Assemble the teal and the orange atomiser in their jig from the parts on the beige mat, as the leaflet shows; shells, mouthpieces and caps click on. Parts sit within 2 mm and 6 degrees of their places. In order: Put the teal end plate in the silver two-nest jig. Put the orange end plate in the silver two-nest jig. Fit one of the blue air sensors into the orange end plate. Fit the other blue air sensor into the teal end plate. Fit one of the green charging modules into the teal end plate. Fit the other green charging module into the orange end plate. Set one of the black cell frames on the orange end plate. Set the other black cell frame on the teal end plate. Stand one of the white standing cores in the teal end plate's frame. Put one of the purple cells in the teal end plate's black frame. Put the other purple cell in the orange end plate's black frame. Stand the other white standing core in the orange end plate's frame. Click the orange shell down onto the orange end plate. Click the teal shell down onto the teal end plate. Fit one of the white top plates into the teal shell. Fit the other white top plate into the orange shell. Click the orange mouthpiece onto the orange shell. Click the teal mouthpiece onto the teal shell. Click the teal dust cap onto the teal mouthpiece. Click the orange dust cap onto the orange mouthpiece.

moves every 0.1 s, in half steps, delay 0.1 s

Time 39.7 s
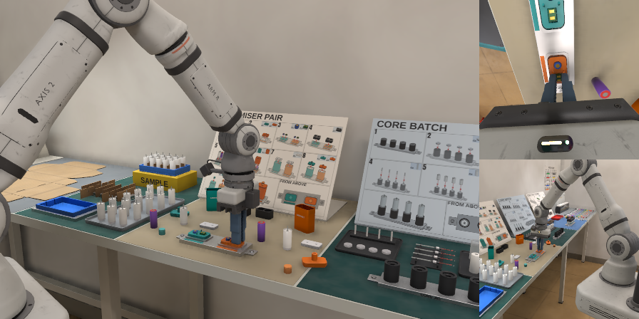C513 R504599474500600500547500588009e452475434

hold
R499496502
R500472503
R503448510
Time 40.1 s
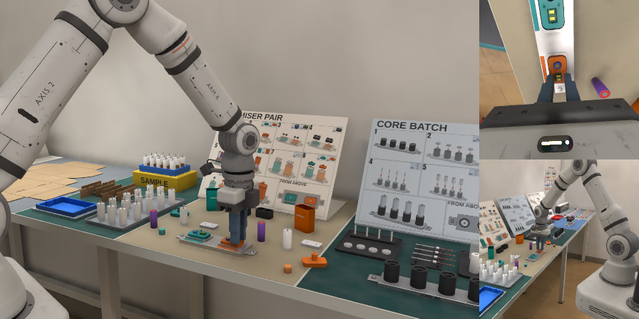C513 R505596475500600500547500588018e451474434

R512438540500502500500
R524442577500504500521
R532462600500506500500
R535482608
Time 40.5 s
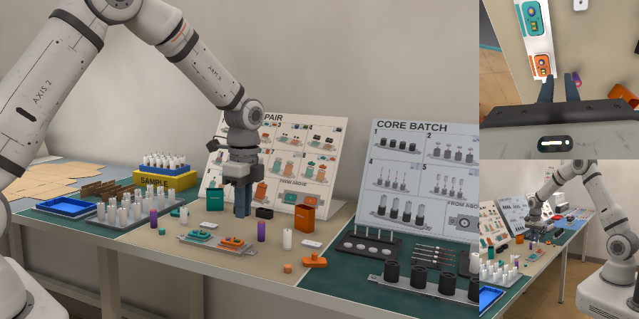C513 R508585486500600500549500587020e449474435

R536496611500504500500
R536500614500506500500
R536500614
R535502608501504498500
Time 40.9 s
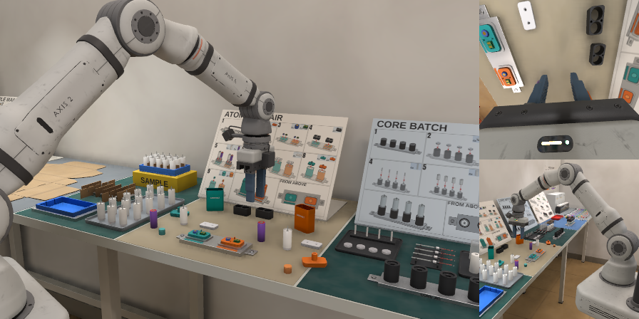C513 R517584510500600499553500585039e455486449

R529508590501504498500
R522510567
R512506537501502498500
hold
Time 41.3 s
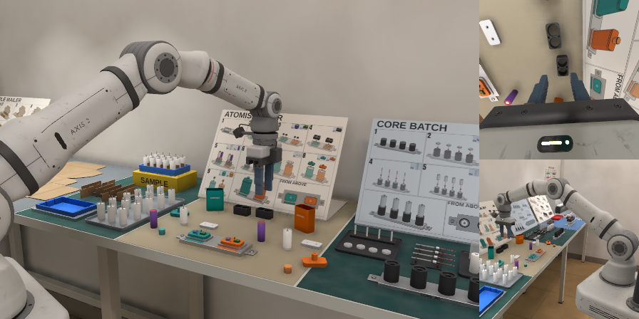C513 R523586528500600499554500584039e461505462

hold
hold
hold
hold
R502532501
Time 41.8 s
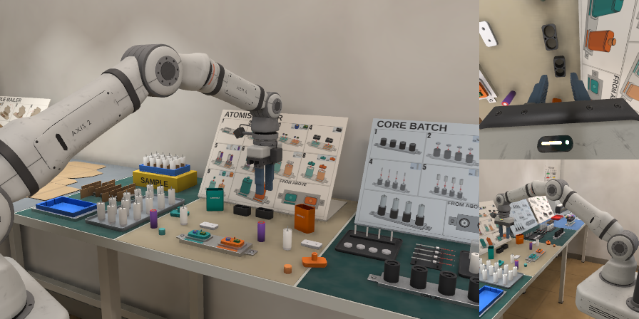C513 R523586528501600500555500584039e461505462

R502564501
R502576501
R500560500
R500536500
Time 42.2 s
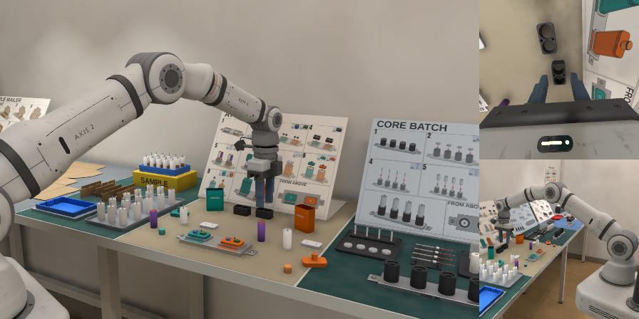C513 R523596528501600500555500584039e463509463

R500514500
hold
hold
R500498500502502501483
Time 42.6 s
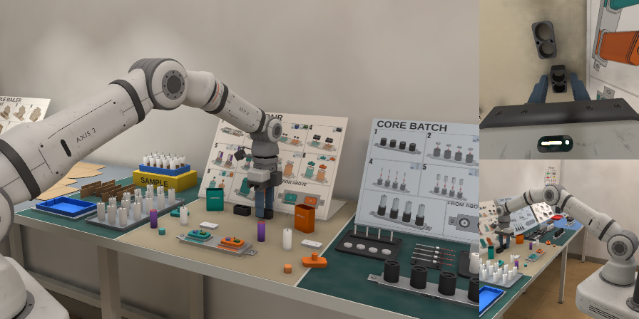C513 R523601528501600500555500584039e463511464

hold
R500498500500500500500
hold
hold
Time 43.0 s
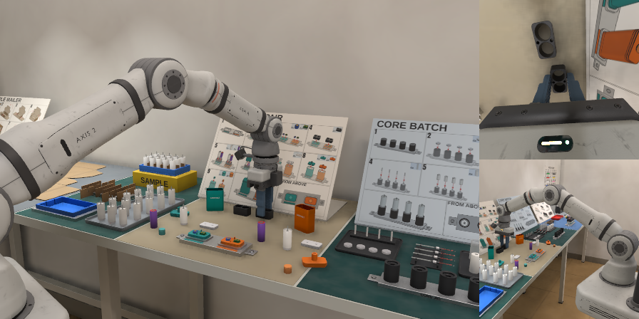C513 R523601528500600500555500583026e464511464

hold
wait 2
R500474500
R498446496
R490424477500498500500
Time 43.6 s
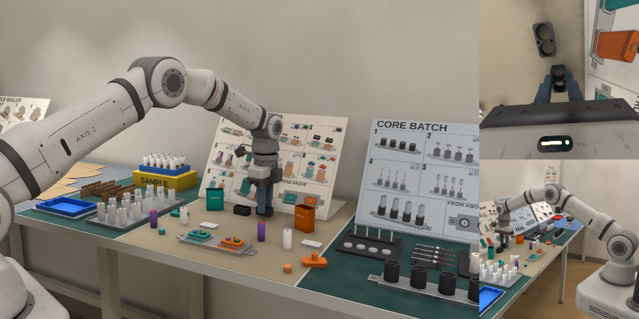C513 R523597529500600500555500583025e463510464

R483418454
R472434425500496500500
R464460406500494500500
R458482397499496502500
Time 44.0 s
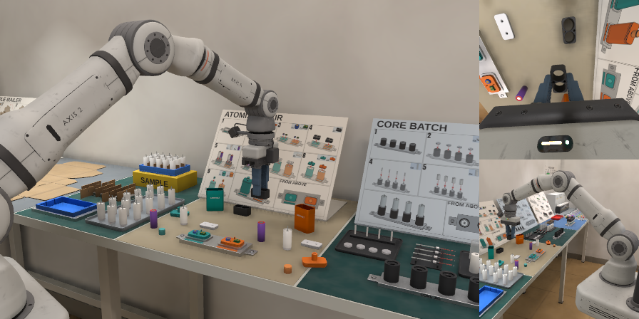C513 R518583516501600500553499585025e458494456

R458494394499496502500
R458498394499496502500
R458500394499496502500
R461514397499496502500
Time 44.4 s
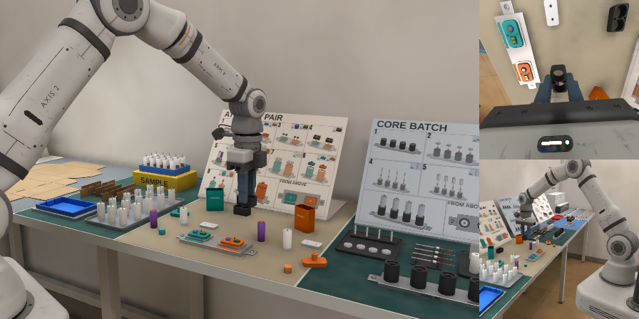C513 R509581494500600500550500586025e450478441

R464528406497496500500
R474544435498496499500
R486550466
R496534489499500502500
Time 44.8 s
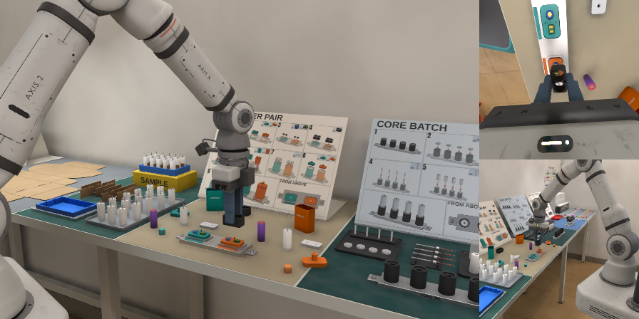C513 R502589477501600500548500588025e446470432

hold
hold
R498500499
R500502500
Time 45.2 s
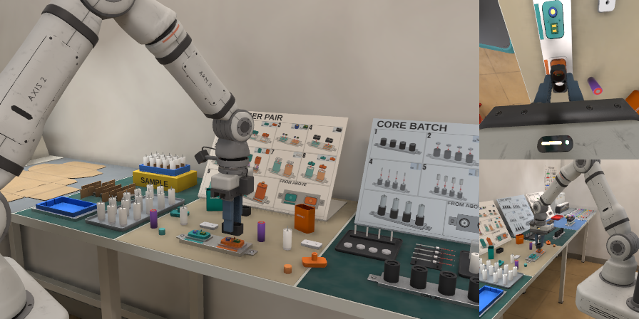C513 R501591476500600500548500588025e447471433

R500510500500498500500
R500520500501498498500
R500522500
R500518500
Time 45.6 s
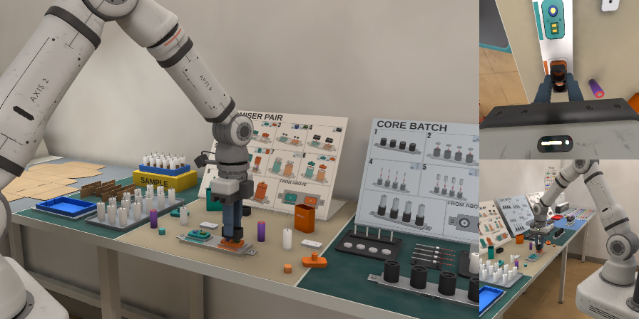C513 R501595476500600500547500588025e448472433

hold
R500502500
hold
hold
R500500500500498500509
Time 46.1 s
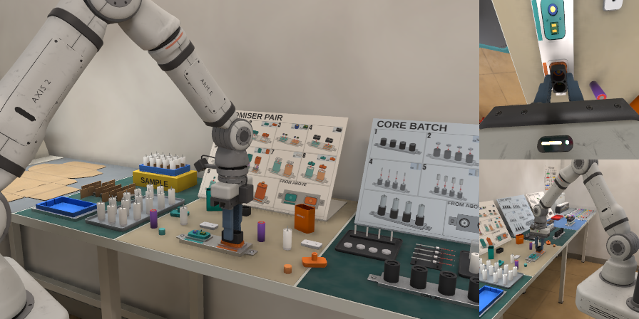C513 R501596476500600500547500588025e449473434

hold
hold
hold
hold
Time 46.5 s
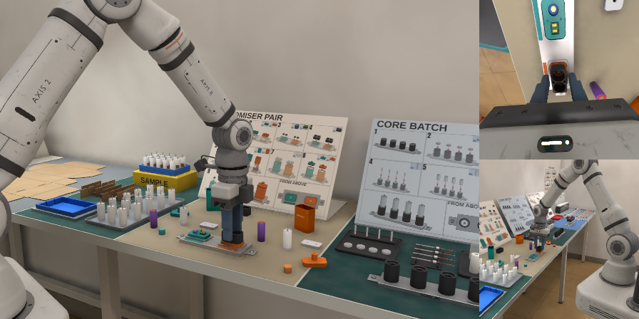C513 R501596476500600500546500589034e449473434

hold
R500486500
R500462503
R502446527
R504448566
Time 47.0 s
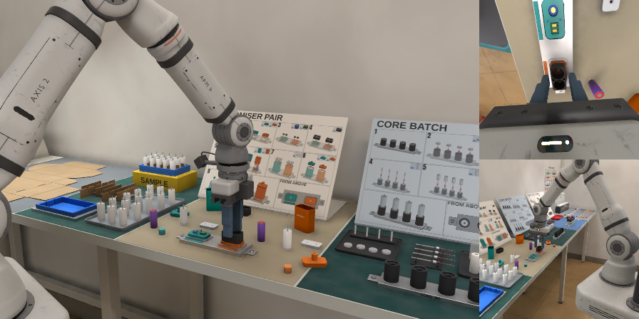C513 R501591477501600500546499589034e446471433

R507462599500500500505
R509480613
R511494617
R511500620
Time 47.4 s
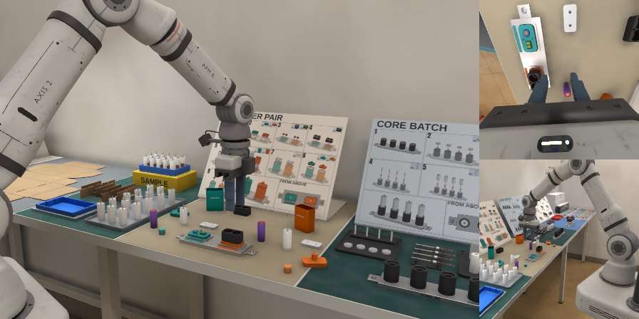C513 R503584495501600500546500589039e447475440

R510500621500498500500
R510500621
R510504609
R507510586
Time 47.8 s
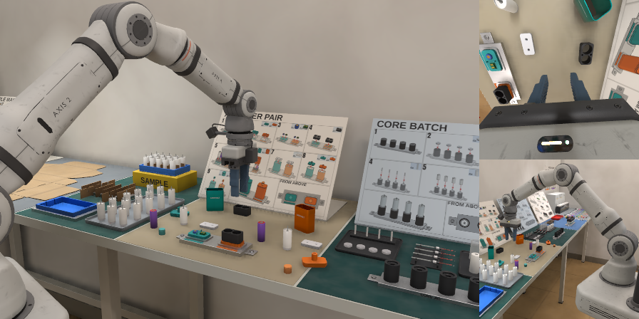C513 R506584521500600499546500589039e451489456

R506508555
R502504524
hold
hold
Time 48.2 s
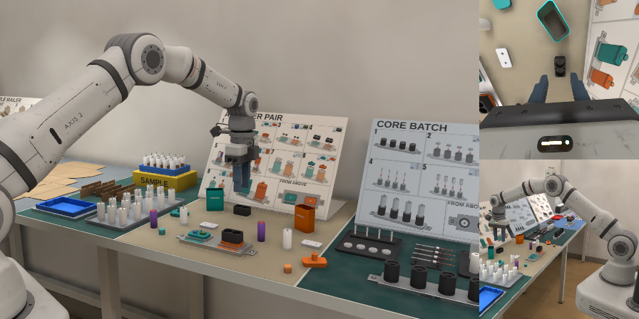C513 R507585534500600500546500589039e453499464

hold
R502532501500504500500
R503564502500510500500
R503576502500508500500
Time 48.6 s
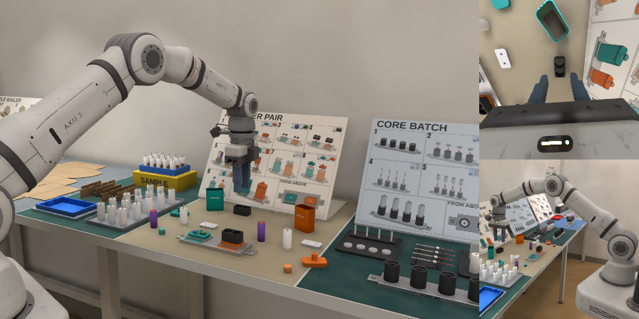C513 R507590534500600500548500588039e454502465

R500562500
R498534499
R500514500
hold
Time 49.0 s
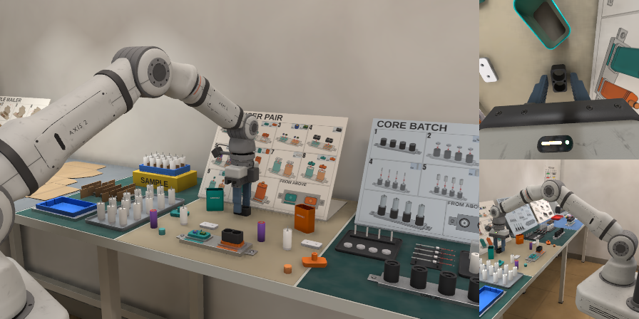C513 R508601535501600500550500587039e456506467

hold
R500498500500502500484
hold
hold
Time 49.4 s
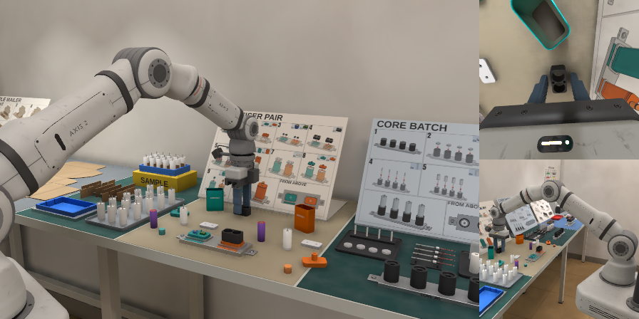C513 R508601535501600500550500586037e456506467

hold
hold
hold
R498498499500500500497
hold
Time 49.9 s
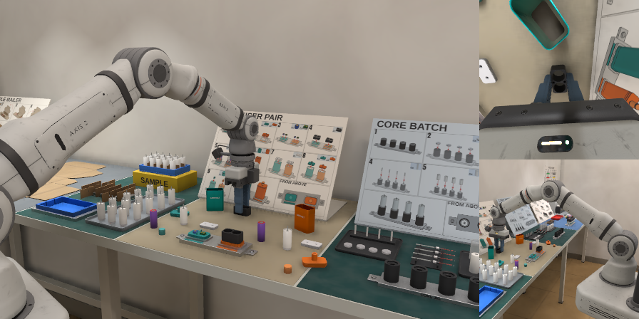C513 R508601535501600500551500586025e456506467

R500500500
hold
hold
R501474498
R498448496
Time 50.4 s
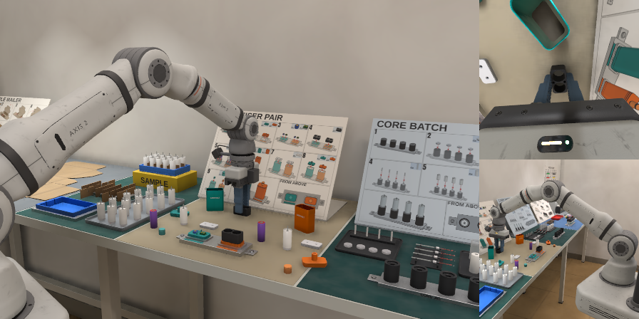C513 R508600535500600500551500586025e455505467

R490426480
R478420460500498500500
R464434435
R455458415500498500500
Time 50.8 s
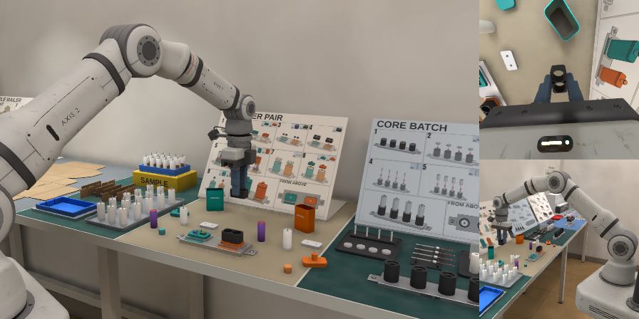C513 R503584526501600500550499587025e450490458

R450480404
R449492403499498502500
R447498401
R449502403
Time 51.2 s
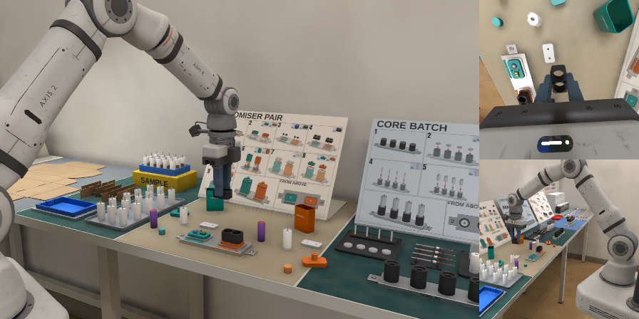C513 R492582506501600500549499587025e441475444

R449514405
R455530415497498500500
R470544441
R485548471
